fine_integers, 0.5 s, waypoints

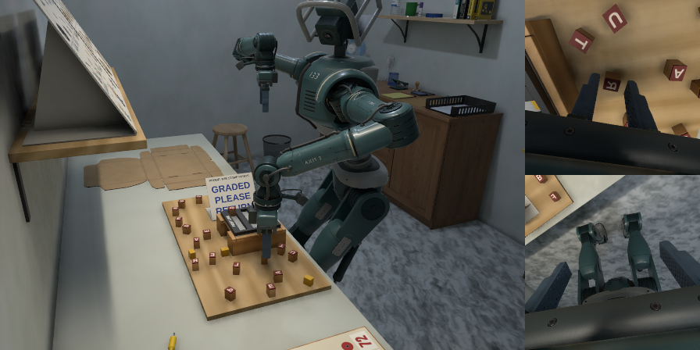R 272 -50 290, 0 0 -100, 0 -100 0, 110. L 304 505 53, 0 1 -100, 10 99 1, 32. Base. Camera 386 1398 628, -7 -92 -39, -100 7 1
27206,-4995,28979,-31410,3,3,11000,30435,50464,5287,1603,31343,114,3183,0,0,0

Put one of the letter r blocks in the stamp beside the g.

27225,-4976,28972,-31412,2,6,11000,30546,50481,3696,1607,31408,23,1183,-2,-2,0
